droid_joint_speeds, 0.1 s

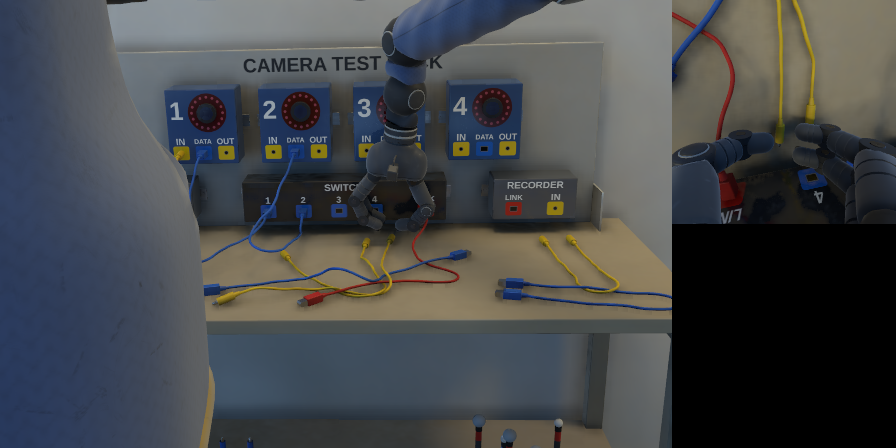R joints 87 48 -106 73 -62 4 44, 919 -465 833, 15 9 -98, 29 95 14, 22, tips 0 -23 159, 15 22 160, -15 22 160. Torso joints 746. Camera -501 -284 1294, 95 -5 -30, -6 -100 -3

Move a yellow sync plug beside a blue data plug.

[-0.03, 0.00, 0.00, 0.00, 0.02, -0.02, 0.00, 0.85, 0.000, 0.000, 0.000, 0.000, 0.000, 0.000, 0.000, 0.000, 0.000, 0.000]
